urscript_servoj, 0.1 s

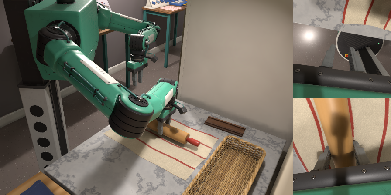R joints 74 45 -99 115 -110 76 -72, 477 -182 36, 0 1 -100, -57 -82 0, 49. L joints 68 30 -84 135 72 -100 68, 346 70 135, 1 1 -100, -57 -82 -1, 30. Torso joints 663. Camera 399 -1082 726, 0 86 -51, 100 2 3
servoj([1.2875, 0.7900, -1.7296, 2.0138, -1.9148, 1.3337, -1.2501]) # right
rq_move(140) # right
servoj([1.1829, 0.5168, -1.4712, 2.3500, 1.2534, -1.7443, 1.1811]) # left
rq_move(184) # left
set_torso([0.663])

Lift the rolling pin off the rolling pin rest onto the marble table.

servoj([1.2833, 0.7854, -1.7508, 2.0036, -1.9284, 1.3110, -1.2483]) # right
rq_move(163) # right
servoj([1.1812, 0.5167, -1.4736, 2.3507, 1.2496, -1.7436, 1.1820]) # left
set_torso([0.664])
